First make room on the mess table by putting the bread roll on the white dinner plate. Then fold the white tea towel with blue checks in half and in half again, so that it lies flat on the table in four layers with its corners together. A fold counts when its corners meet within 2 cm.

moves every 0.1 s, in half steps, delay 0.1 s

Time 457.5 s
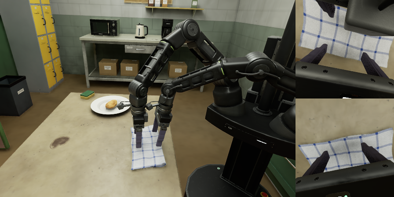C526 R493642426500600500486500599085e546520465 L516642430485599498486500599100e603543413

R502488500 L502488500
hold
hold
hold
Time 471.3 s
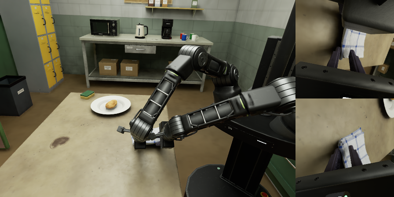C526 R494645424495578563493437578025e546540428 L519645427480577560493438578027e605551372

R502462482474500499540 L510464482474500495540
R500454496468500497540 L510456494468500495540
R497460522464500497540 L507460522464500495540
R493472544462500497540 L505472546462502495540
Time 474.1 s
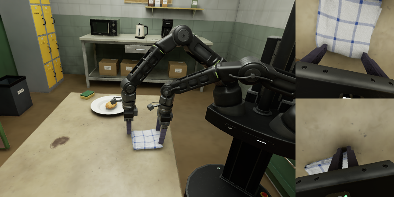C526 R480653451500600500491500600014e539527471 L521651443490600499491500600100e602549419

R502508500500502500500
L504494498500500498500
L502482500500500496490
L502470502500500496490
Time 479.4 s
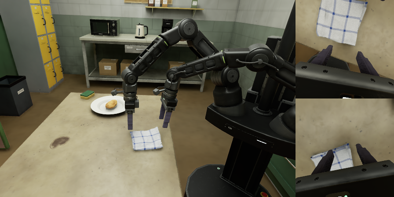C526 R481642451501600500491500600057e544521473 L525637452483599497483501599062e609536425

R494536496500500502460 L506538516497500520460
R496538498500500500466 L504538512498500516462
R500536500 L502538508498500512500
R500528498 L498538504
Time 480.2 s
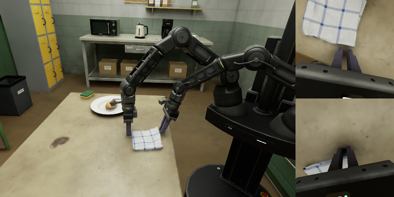C526 R480654451500600500491500600014e539528471 L525652455471596495483500599015e610540431

L482500498
L480498499
L482498500
hold
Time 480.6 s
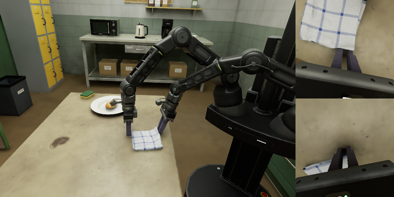C526 R480654451500600500491500600014e539528471 L520652455471596495483500599015e608544431

hold
L502498500
hold
R502500500 L502496500
R502490500 L510490500
R500476500498500500540 L518480500500500502540
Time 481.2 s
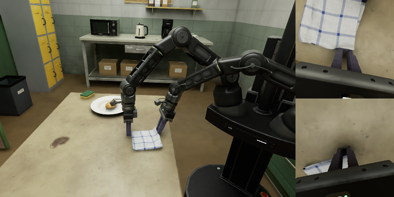C526 R480653451501600500491500600014e539528471 L520652454471596495483500599015e608543430

R498460500498500502540 L518460500500500502540
R498448502500500502540 L512442500500500500540
R508444502500500500540 L508436494500500498540
R518444504500500500540 L506438486500500500540
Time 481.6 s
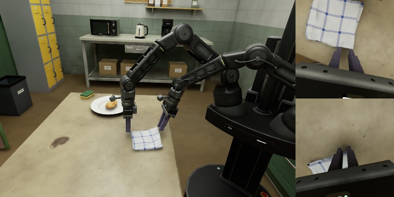C526 R479645451500600499491501600017e543523473 L523643454470595495483500599031e612535429

R522446507500500500540 L509440478500500500540
R522452507500500498540 L511444474500500500540
R518462504500500500540 L507456478500500500536
R514472502502500500540 L504470484
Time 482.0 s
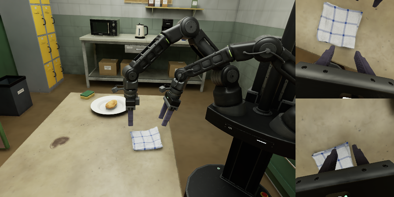C526 R483634452500600499491501600053e549516476 L524630450470595495483500599067e616527425

R508486502502500500532 L504484492
hold
hold
hold
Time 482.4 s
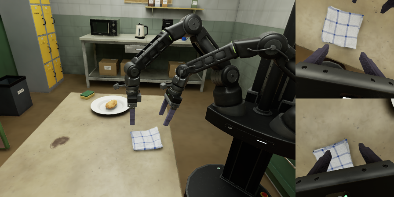C526 R484632452500600500491500600090e550515476 L525628448471595495483500599090e616526424

L498506502500500496460
L492516504500500494460
R502498500 L486528504502500490460
L482534506502500488460
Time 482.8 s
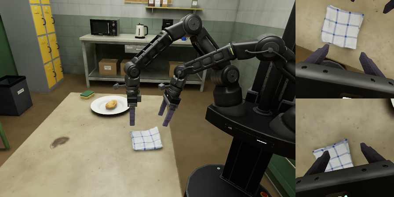C526 R484632452500600500491500600090e550515476 L523630449474596495483500599083e612531424

L480538507502500486460
L482538508502500486500
L486538506504500488500
L490538504504500488500
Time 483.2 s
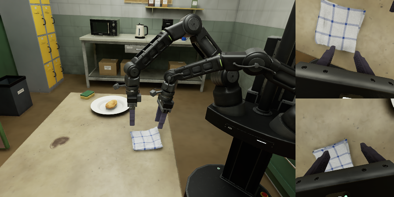C526 R484632452500600500491500600090e550515476 L518639450485599497483500599048e604547424

L496532502502502490500
L500526500502500492500
L504520500
L506516500500500500500
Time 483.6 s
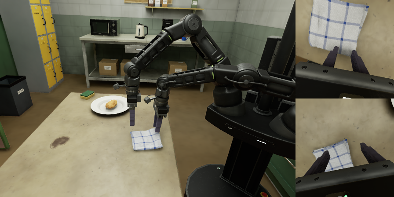C526 R484632452500600500491500600090e550515476 L517647451493600499483500599038e601560424

L506512500
L506510500
L508510500
L510508500
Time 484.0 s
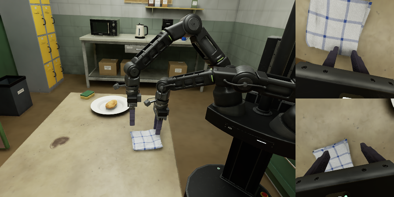C526 R484632452500600500491500600090e550515476 L518650451492600499484500599039e601559424

hold
hold
hold
L504504500
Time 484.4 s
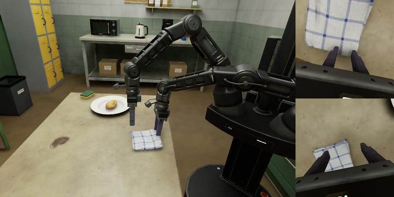C526 R484632452500600500491500600090e550515476 L519650451492600499484500599039e601558424

L506508500
L508508502
L508506502
L506504500
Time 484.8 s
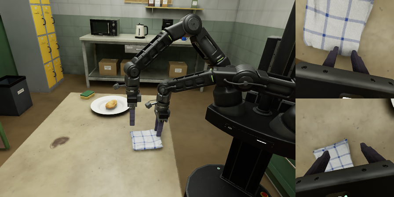C526 R484632452500600500491500600090e550515476 L519652451492600499484500599038e601558424

L502502500
L502502500
hold
hold
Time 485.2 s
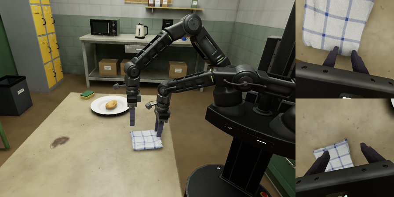C526 R484632452500600500491500600090e550515476 L519653451492600499484500599038e601559424

hold
L504482500500500500540
L504462500500500502540
L508442498500500504540
L512428496500500506540
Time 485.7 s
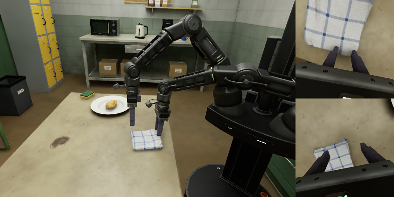C526 R484632452500600500491500600090e550515476 L520646451491600499484499599052e602552424

L516422494500500512540
L518426492500498514540
L516438492498498512500
L512456496498500508500
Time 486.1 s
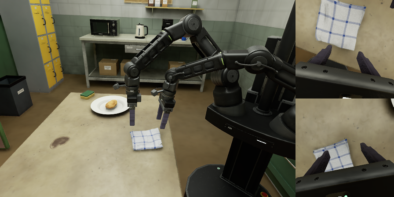C526 R484631452500600500491500600090e550515476 L523630450481598499483498599088e610534422

L508478498
hold
L502498500500500500500
L502498500
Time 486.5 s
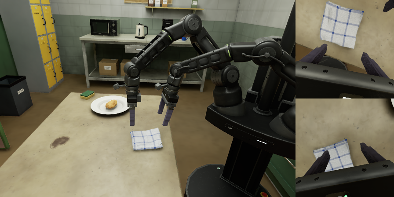C526 R484632452500600500491500600090e550515476 L523628449480598498483498599101e611531422

hold
hold
R504508488
R507518474
R509530460e483514474
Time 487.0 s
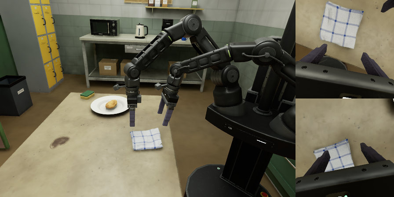C526 R485635449500600500491500600090e549516475 L523628449480598498483498599101e611531422

R509538452e481518468
R509548456
R507552468
R504546482498500500500
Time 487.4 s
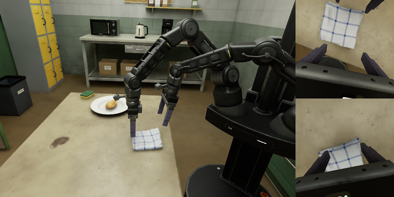C526 R486644441500600500491500600090e544521468 L523628449480598498483498599101e611531422

R504538494
R504526500
R502518500
R502512500
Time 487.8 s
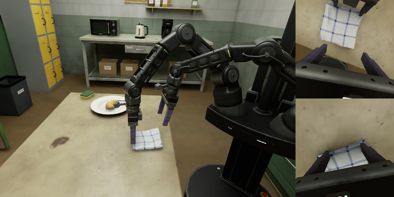C526 R486651440500600500491500600090e541525467 L523628449480598498483498599101e611531422

R502508500
R502504500
R502498500
R502488500
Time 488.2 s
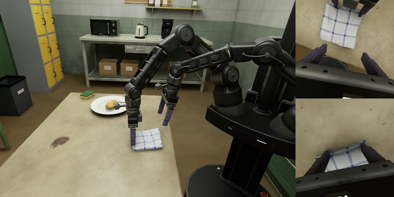C526 R486653440500600500491500600090e541525467 L523628449480598498483498599101e611531422

R502474500
R502454504
R500442510
R495438520
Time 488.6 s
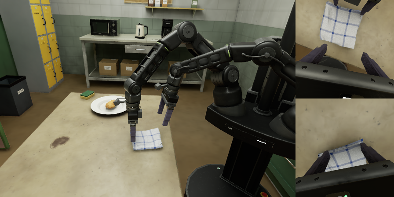C526 R486644441500600499491501600090e544521469 L523628449480598498483498599101e611531422

R493438528
R493442530
R493446530
R493456526
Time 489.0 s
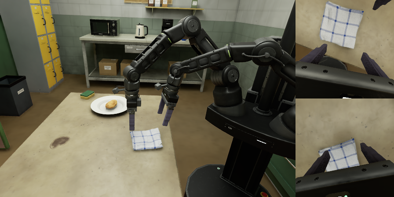C526 R484631447500600499491501600090e549516474 L523628449480598498483498599101e611531422

R496470518
R500484508
hold
hold
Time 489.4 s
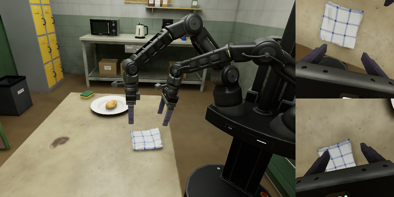C526 R483628450500600499491501600090e551515475 L523628449480598498483498599101e611531422

hold
hold
hold
hold
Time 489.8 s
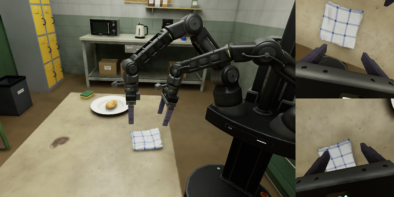C526 R483628450500600499491501600090e551515475 L523628449480598498483498599101e611531422

hold
hold
hold
hold
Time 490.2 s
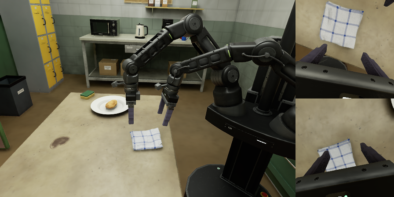C526 R483628450500600499491501600090e551515475 L523628449480598498483498599101e611531422

done
